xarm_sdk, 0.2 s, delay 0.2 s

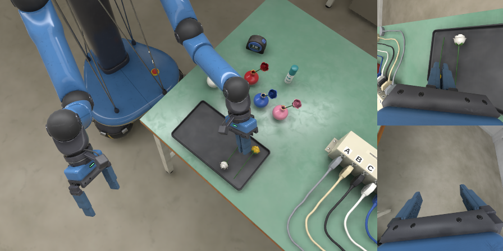R 713 -388 228, 68 -18 -71, 32 -79 52, 94. L 823 49 60, 57 -21 -79, -82 -12 -56, 9. Camera 966 -283 1099, -29 21 -93, 62 79 -1
right.set_servo_cartesian([713.2, -387.8, 228.2, 143.6, -28.7, 41.7])
right.set_gripper_position(850)
left.set_servo_cartesian([822.8, 49.1, 60.1, -144.9, -14.1, -91.1])
left.set_gripper_position(81)

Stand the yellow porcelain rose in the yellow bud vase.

right.set_servo_cartesian([713.4, -387.7, 228.2, 143.6, -28.7, 41.7])
left.set_servo_cartesian([839.6, 51.3, 35.5, -145.0, -13.6, -90.6])
left.set_gripper_position(86)
